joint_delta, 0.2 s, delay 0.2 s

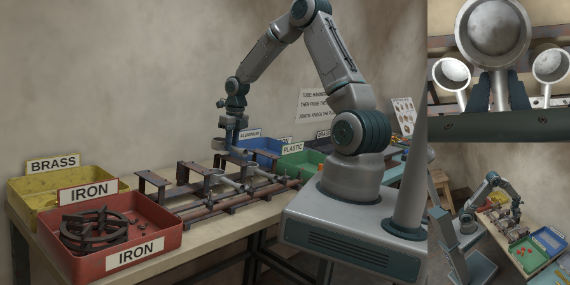R joints 35 35 13 106 -12 40 3, 506 -216 110, 0 0 -100, -31 -95 1, 22. Torso joints 574. Base. Camera -30 960 470, 44 -86 -26, -87 -48 9

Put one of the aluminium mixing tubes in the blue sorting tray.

R599555511389487557404478 B500500500
